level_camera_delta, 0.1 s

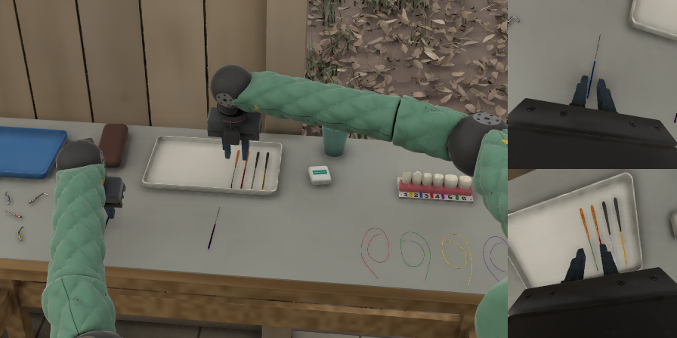R -35 1011 1429, 3 97 24, 99 1 -15, 28. L -304 1031 1248, 4 90 43, 100 0 -9, 18. Camera 1069, 0 59 80, 100 0 0

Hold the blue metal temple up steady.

R497501442499503499500 L500500501
